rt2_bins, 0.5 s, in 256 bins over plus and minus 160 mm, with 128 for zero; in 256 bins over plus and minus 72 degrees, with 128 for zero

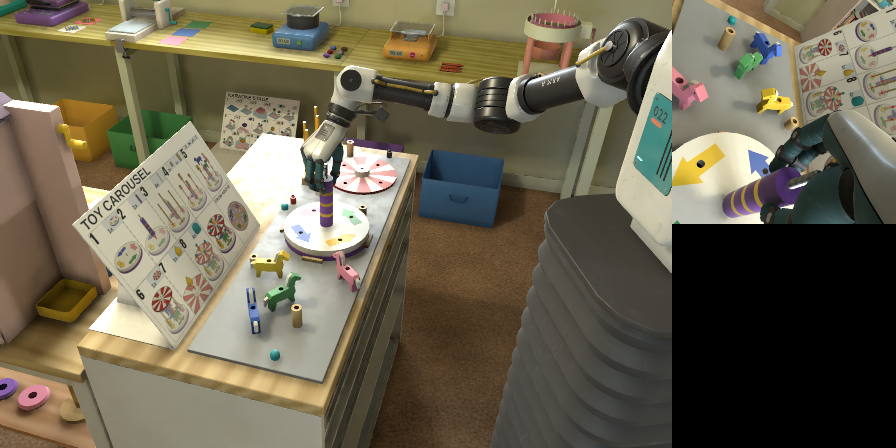R 458 -513 950, 0 0 -100, 74 67 0, 24, tips 15 25 124, 24 64 125, 6 64 126, -10 40 61, -21 40 55. Base. Camera 560 622 1652, -9 -81 -58, -99 11 0

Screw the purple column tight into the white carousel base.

0 128 128 128 128 128 55 230 128 128 128 128 128 128 128 127 127 128 128 126 128 128 127 128 128 128
